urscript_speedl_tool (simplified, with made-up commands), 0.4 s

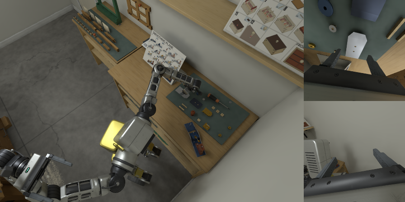R -368 638 31, 92 24 -31, -30 -7 -95, 110. L 185 1251 743, -28 91 30, -73 0 -68, 79. Base. Camera 1321, -6 88 46, 100 7 0

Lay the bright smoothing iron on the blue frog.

right: speedl(in_tool([0.000, 0.000, 0.000, 0.00, 0.00, 0.00]), a=5)
right: rq_move(0)
left: speedl(in_tool([0.015, 0.000, 0.034, 0.00, 0.00, 0.00]), a=5)
left: rq_move(71)
set_base([0.000, 0.000, 0.000])
